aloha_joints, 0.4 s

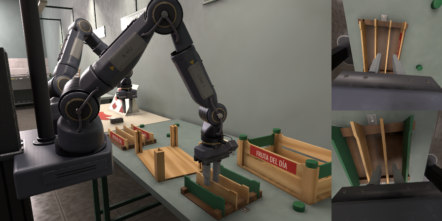R joints 19 39 -15 105 -17 28 73, 403 -393 57, 0 0 -100, -100 -3 0, 28. L joints 16 26 -2 104 -25 46 -90, 430 350 166, 0 0 -100, 100 3 0, 28. Torso joints 582. Base. Camera -83 -917 433, 51 84 -20, 85 -53 -3
[0.284, 0.451, -0.040, 1.816, -0.443, 0.808, -1.565, 0.26, 0.326, 0.679, -0.262, 1.835, -0.298, 0.489, 1.277, 0.25, 0.582, 0.000, 0.000, 0.000]

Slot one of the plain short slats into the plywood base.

[0.284, 0.450, -0.040, 1.816, -0.443, 0.809, -1.565, 0.26, 0.339, 0.724, -0.264, 1.824, -0.296, 0.453, 1.276, 0.00, 0.582, 0.000, 0.000, 0.000]
